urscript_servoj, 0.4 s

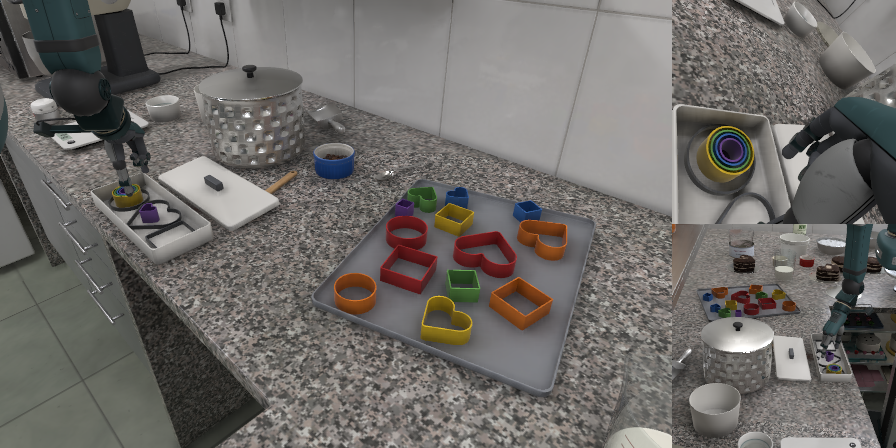R joints -56 62 123 -42 -1, 292 372 73, 1 0 -100, 54 84 0, 47, tips 15 4 124, 15 90 125, 6 44 74. Torso joints 906. Base. Camera 190 -519 498, 43 71 -56, 84 -53 -3
servoj([-0.9789, 1.0777, 2.1499, -0.7362, -0.0204])
rq_move(129)
set_thumb([0.015, 0.004, 0.124])
set_index([0.015, 0.090, 0.125])
set_middle([0.006, 0.044, 0.074])
set_torso([0.906])
set_base([0.000, 0.000, 0.0000])

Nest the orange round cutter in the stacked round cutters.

servoj([-0.7541, 1.0841, 2.2803, -0.8741, 0.0014])
rq_move(125)
set_thumb([0.015, 0.003, 0.124])
set_base([0.000, 0.000, 0.0001])
